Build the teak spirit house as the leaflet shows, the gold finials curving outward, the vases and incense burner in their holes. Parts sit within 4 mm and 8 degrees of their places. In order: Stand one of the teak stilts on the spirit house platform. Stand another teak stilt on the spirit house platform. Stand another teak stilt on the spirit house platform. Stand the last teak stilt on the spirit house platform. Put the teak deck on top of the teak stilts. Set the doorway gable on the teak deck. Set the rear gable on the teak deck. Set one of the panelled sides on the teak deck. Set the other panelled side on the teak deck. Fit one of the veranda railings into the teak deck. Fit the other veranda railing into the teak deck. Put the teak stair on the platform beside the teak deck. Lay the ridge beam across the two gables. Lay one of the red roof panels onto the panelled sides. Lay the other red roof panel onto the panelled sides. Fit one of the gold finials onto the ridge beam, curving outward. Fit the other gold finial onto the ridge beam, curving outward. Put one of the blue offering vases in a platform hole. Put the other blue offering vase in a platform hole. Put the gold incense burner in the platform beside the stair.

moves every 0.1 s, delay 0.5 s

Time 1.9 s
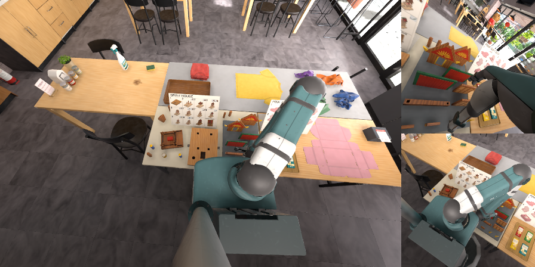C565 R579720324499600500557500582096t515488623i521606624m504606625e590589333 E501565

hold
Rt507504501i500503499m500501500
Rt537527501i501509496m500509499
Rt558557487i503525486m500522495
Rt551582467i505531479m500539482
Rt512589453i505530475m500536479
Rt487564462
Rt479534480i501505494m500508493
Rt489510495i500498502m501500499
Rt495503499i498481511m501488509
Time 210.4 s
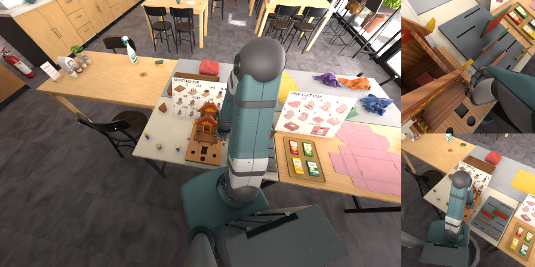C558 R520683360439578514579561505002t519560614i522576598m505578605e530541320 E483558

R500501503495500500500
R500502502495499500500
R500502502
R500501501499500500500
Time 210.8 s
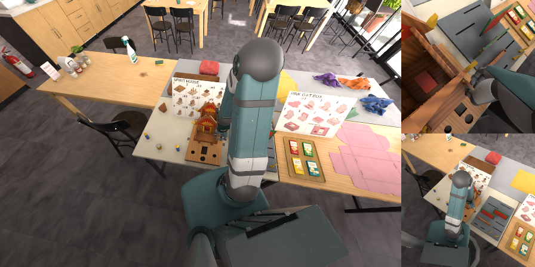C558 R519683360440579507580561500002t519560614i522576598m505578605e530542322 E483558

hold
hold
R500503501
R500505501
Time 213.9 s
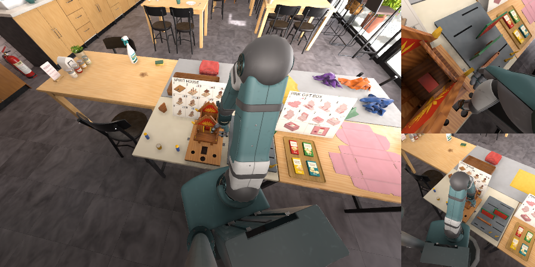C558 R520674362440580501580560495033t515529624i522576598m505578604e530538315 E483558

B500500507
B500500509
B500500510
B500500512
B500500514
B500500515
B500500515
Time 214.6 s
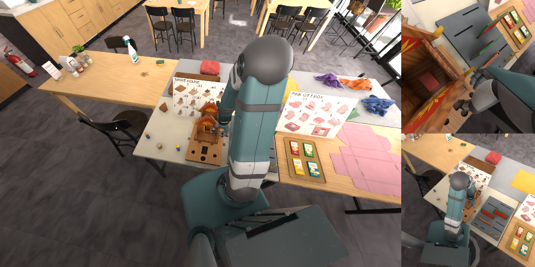C558 R520674362440580501580560495033t515529624i522576598m505578604e530538315 E483558

B500500516
B500500517
B500500517
B500500517
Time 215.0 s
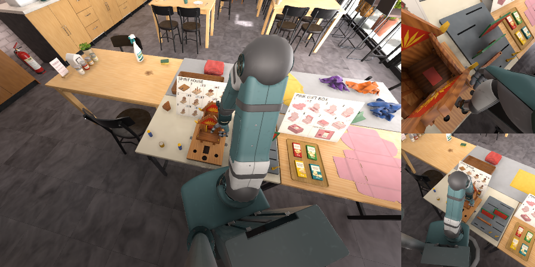C558 R520674362440580501580560495033t515529624i522576598m505578604e530538315 E483558

B500500517
B500500516
B500500515
B500500514
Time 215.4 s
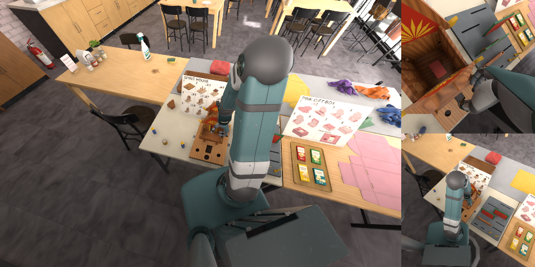C558 R520674362440580501580560495033t515529624i522576598m505578604e530538315 E483558

B500500513
B500500511
B500500509
B500500507
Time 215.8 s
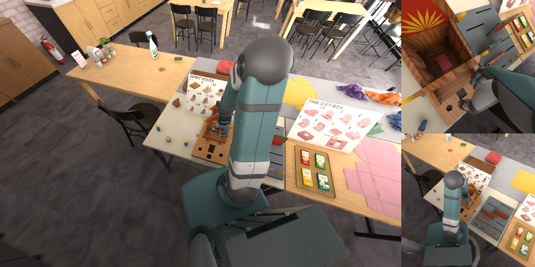C558 R520674362440580501580560495033t515529624i522576598m505578604e530538315 E483558

B500500505
B500500503
B500500502
B500500507
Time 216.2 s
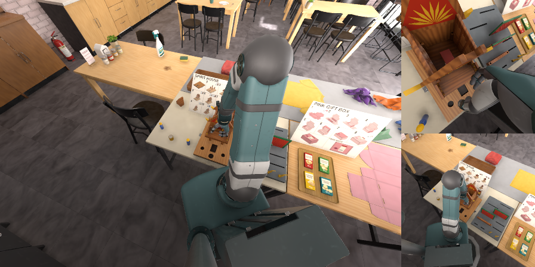C558 R520674362440580501580560495033t515529624i522576598m505578604e530538315 E483558

B500500517
B500500528
R499500499 B500500538
B500500547
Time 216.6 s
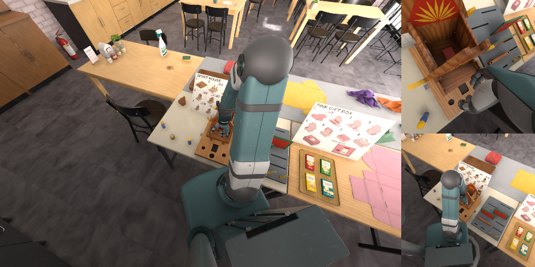C558 R520674362440580501580560495033t515529624i522576598m505578604e530538315 E483558

B500500556
B500500563
R499500500 B500500569
B500500573
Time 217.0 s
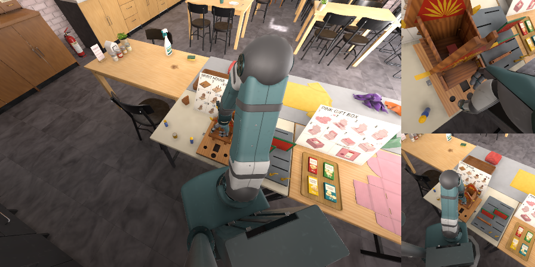C558 R520674362440580501580560495033t515529624i522576598m505578604e529538315 E483558

B500500576
B500500578
B500500579
B500500577
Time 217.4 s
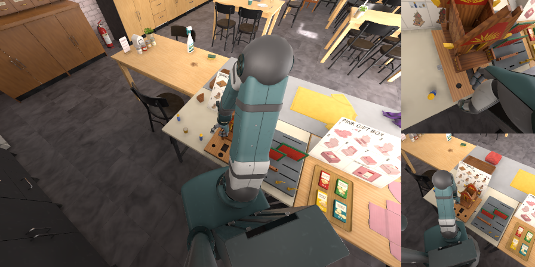C558 R520674361440580501580560495033t515529624i522576598m505578604e529538315 E483558

B500500574
B500500570
B500500564
B500500557
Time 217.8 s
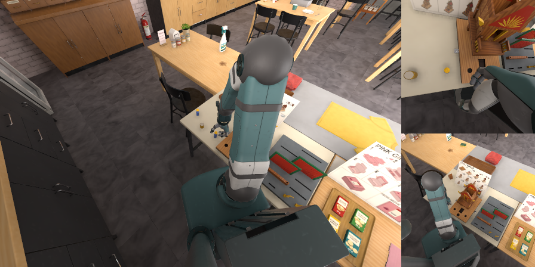C558 R520674362440580501580560495033t515529624i522576598m505578604e529538315 E483558

B500500549
R501500500 B500500539
B500500530
B500500519
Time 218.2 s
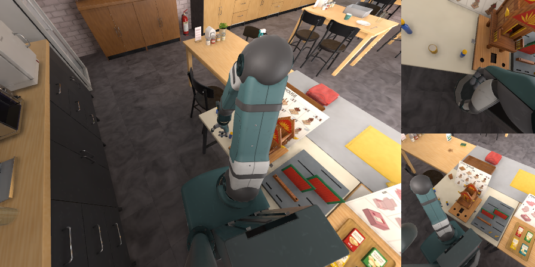C558 R520674362440580501580560495033t515529624i522576598m505578604e529538315 E483558

B500500509
R501500500 B505500502
B515500499
B527500499
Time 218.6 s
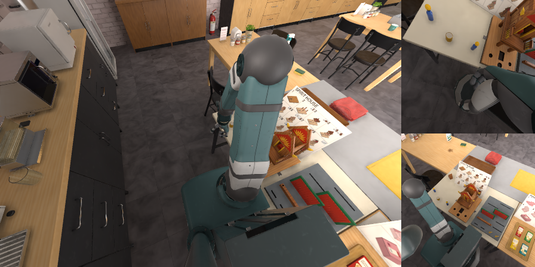C558 R520674362440580501580560495033t515529624i522576598m505578604e530538315 E483558

B538500500
B548500500
B555500500
B561500500
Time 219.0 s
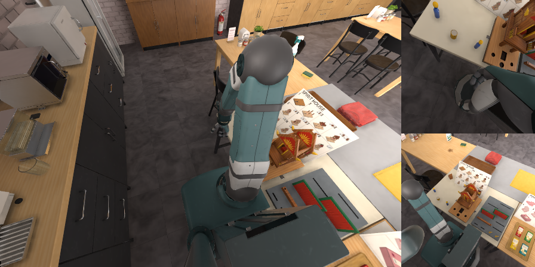C557 R520674362440580501580560495033t515529624i522576598m505578604e530538318 E483558

R500500501 B564500500
B563500500
B561500500
B556500500
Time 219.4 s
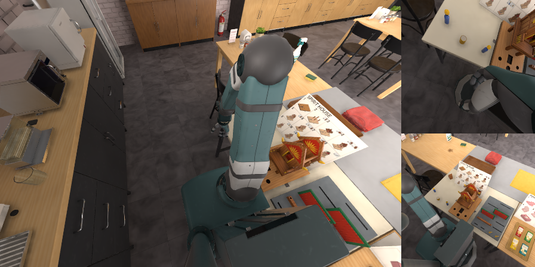C557 R520674362440580501580560495033t515529624i522576598m505578604e529538319 E483558

B549500500
B539500500
B529500500
B516500500
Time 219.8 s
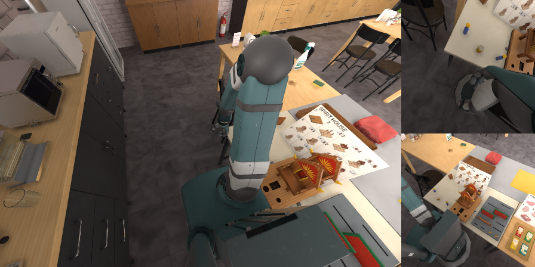C558 R520675361440580501580560495033t515529624i522576598m505578604e529538318 E483558

B505500499
B500500494
B500500485
B500500475
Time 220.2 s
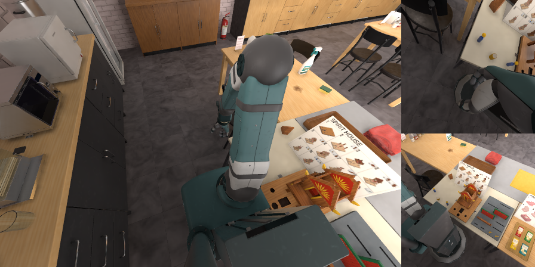C558 R520675361440580500580560495033t515529624i522576598m505578604e531538315 E483558

B500500466
R501500500 B500500458
B500500451
B499500444
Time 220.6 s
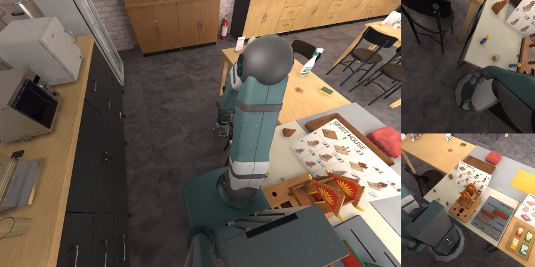C557 R520674362440580501580560495033t515529624i522576598m505578604e530538316 E483558

R501500500 B500500437
B500500432
R501500500500501500500 B500500428
R500500500 B500500424
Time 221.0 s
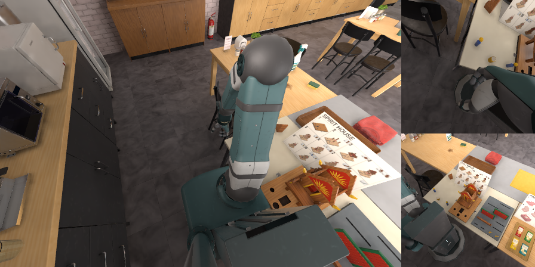C558 R520674362440580501580560495033t515529624i522576598m505578604e530538316 E483558

B500500421
B500500420
B500500419
B500500419
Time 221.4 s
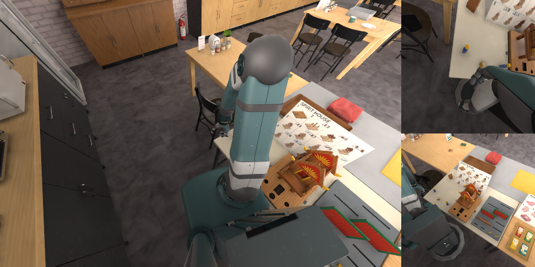C558 R521675362440580501580560495033t515529624i522576598m505578604e532538316 E483558

B500500421
B500500423
B500500427
B500500431
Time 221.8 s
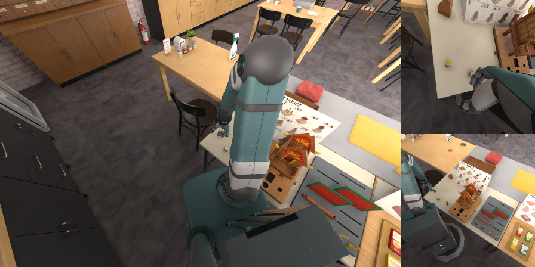C558 R521674362440580501580560494033t515529624i522576598m505578604e532538316 E483558

B500500436
B500500443
B500500450
B500500457
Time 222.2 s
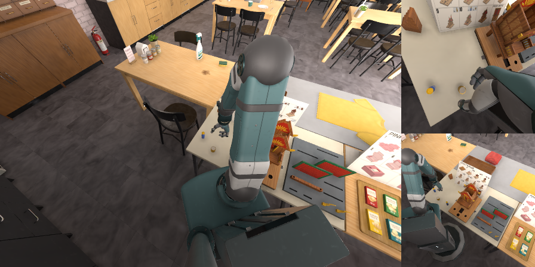C558 R521674362440580501580560494033t515529624i522576598m505578604e532538316 E483558

B500500465
R499500500 B500500474
B500500483
R499500500500499500500 B500500492
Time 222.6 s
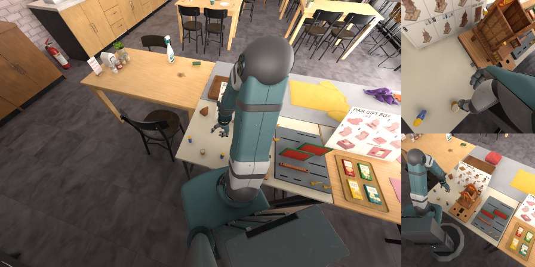C558 R521674362440580501580560494033t515529624i522576598m505578604e531538316 E483558

hold
hold
hold
E488500
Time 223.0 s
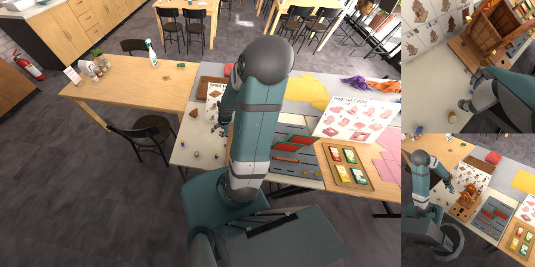C558 R520674362440580501580560494033t515529624i522576598m505578604e531538316 E483558

E461500
E428500
E402500
E394500
E406500
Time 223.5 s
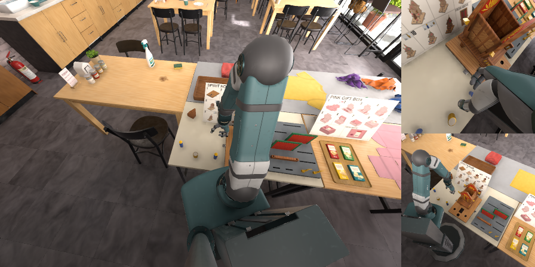C558 R520675362440580500580560495033t515529624i522576598m505578604e530538316 E483558

E437500
hold
hold
hold
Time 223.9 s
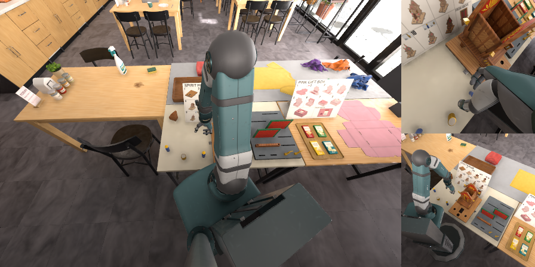C558 R480675362443580482578560520033t515529624i522576598m505578604e504538321 E465558

hold
hold
hold
R496501502500501500500t509504500i500492498m500491497
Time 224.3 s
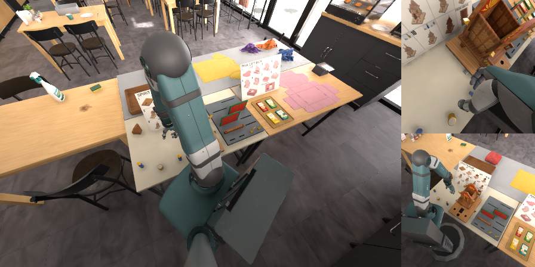C558 R447675352450580467569560540033t515529624i522576598m505578604e480538319 E450558

R489502503t535520494i500485493m500485492
R478505506500502500500t549538480i500486493m500486491
R469507508500504500500t542552464i500497498m500497498
R460509511501506500500t516551460i500498498m500498498
R454510513501507500500t498535472i500498498m500498498
R451510513501508500500t492518486i500497497
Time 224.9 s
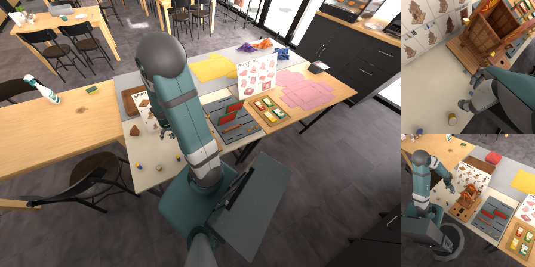C558 R444675352449580468569560540027t520531624i522572597m505573603e478539319 E449558

R451510514501509501500t494507495i500497497m500497496
R452510514501510501500i500497497m500497496
R452510515501510501500t502499500i500499499m500498499
R451509515501510501500
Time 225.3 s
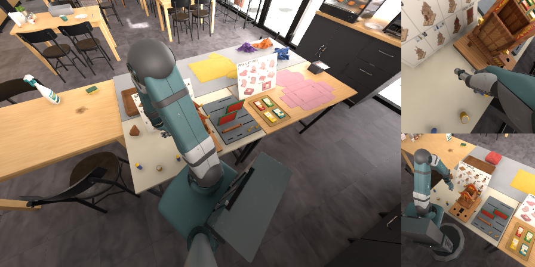C558 R429678356448580471572560535000t569586588i523562592m505564597e468545323 E449558

R451509515501511500500m500500501
R452510515501511500500
R452510516501511501500
R452510516501512501500
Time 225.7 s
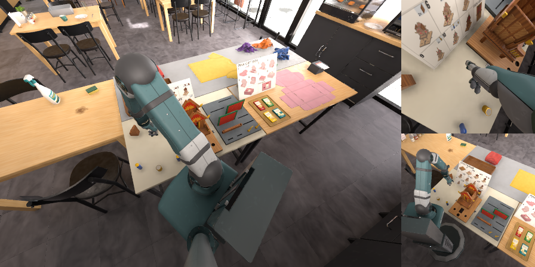C558 R405683363444580481577559524000t562597579i523558588m505560592e456555327 E449558

R453509516501512501500
R458508514501511501500
R466507512501509501500
R476505509501507501500
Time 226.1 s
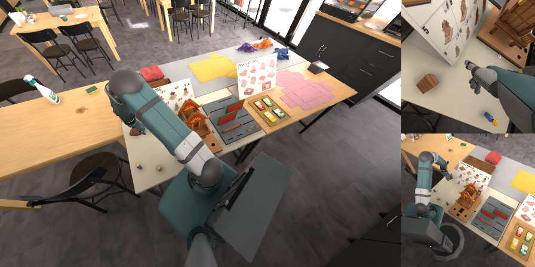C558 R386687369442581489580559513000t564596580i523559588m505559593e445569329 E449558

R485502505501504501500
R493501502
R498500501
hold
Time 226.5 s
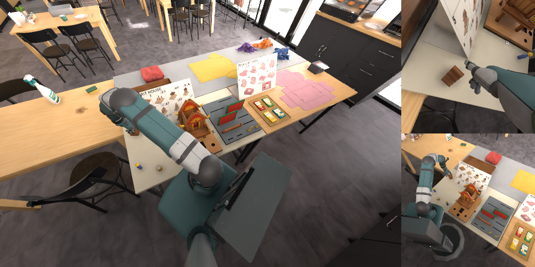C558 R366691376441580500580559499000t565596580i523559588m505559593e436586331 E449558

hold
Rt506495498
Rt510496493
Rt510495493
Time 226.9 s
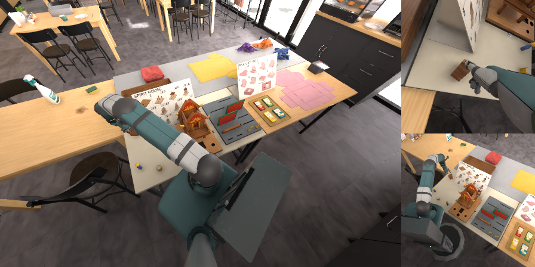C558 R360692378440580503580560496000t565596580i523559588m505559593e434591331 E449558

Rt513493493
Rt514491495
Rt515489495
Rt514488495
Rt512488495
